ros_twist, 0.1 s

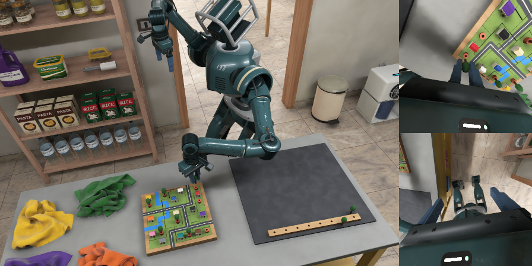R 350 -42 405, 0 0 -100, 0 -100 0, 110. L 466 370 98, 0 0 -100, 99 13 0, 17. Base. Camera 782 1081 1090, -33 -65 -69, -86 51 -8

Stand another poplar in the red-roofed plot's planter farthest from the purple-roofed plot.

right_twist: {linear: {x: 0.000, y: 0.000, z: 0.000}, angular: {x: 0.00, y: 0.00, z: 0.00}}
right_gripper: {position: 0.110}
left_twist: {linear: {x: 0.003, y: -0.005, z: -0.016}, angular: {x: 0.00, y: 0.00, z: 0.00}}
left_gripper: {position: 0.000}
cmd_vel: {linear: {x: 0.000, y: 0.000}, angular: {z: 0.00}}
